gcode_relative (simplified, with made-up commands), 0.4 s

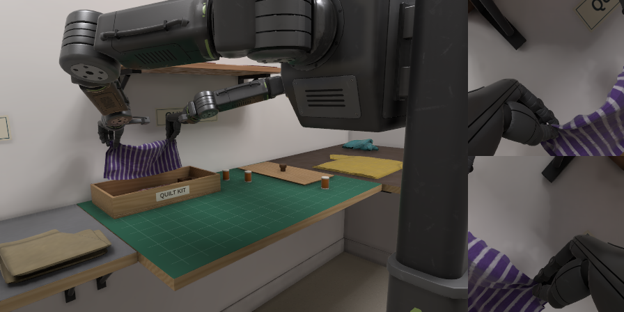R 731 14 198, 45 9 -89, 87 18 46, 0, tips 12 29 104, 18 38 104, 3 35 104, -11 38 102, -23 40 91. L 734 200 198, 45 -11 -89, -86 20 -46, 0, tips 11 -32 105, 19 -39 104, 3 -40 106, -11 -38 102, -23 -40 92. Base. Camera -240 573 336, 74 -65 -19, -67 -75 -2

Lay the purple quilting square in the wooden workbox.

T1 G91 G1 X18.6 Y-0.5 Z-27.7 A0.6 B-2.0 C0.0 S0.0
T2 G91 G1 X18.8 Y-0.3 Z-27.1 A-0.4 B-2.1 C0.0 S0.0
